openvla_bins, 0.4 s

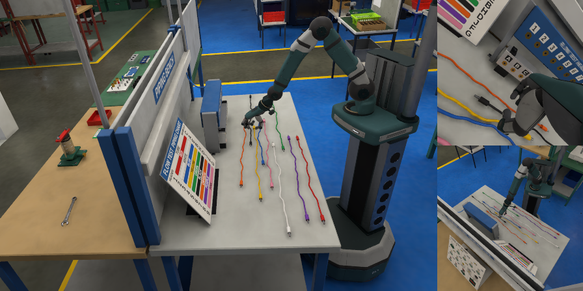R 181 -85 1710, 8 83 55, -97 -5 22, 15, tips 17 26 106, 17 69 107, 6 43 75. Base. Camera 964, -9 -83 -55

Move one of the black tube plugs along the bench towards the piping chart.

130 145 136 128 127 127 41 128 128 128 128 128 128 128 128 128 128 128 128
